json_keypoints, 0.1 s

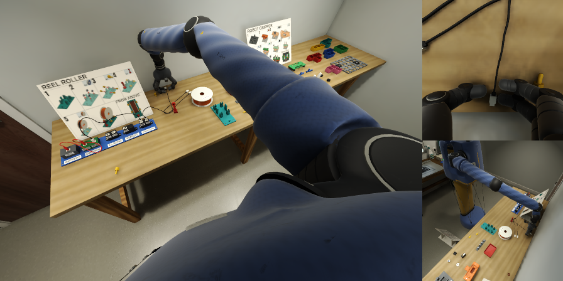R 1076 -234 853, 8 -1 -100, 9 100 0, 20, tips 0 -22 159, 15 20 159, -15 21 160. Base. Camera 121 -40 1560, 50 -29 -82, -50 -87 0
{"arm": {"points": [1067.0, -232.8, 972.4, 1074.4, -254.1, 852.8, 1078.1, -214.2, 852.6], "thumb": [0.0, -22.2, 158.8], "index": [15.2, 20.3, 159.2], "middle": [-15.2, 20.5, 160.1]}, "base": [0.0, 0.0, 0.000]}

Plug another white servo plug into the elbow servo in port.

{"arm": {"points": [1070.2, -232.4, 974.3, 1077.7, -254.3, 854.8, 1081.5, -213.9, 854.5], "index": [15.2, 20.3, 161.2], "middle": [-15.2, 20.6, 160.0]}}
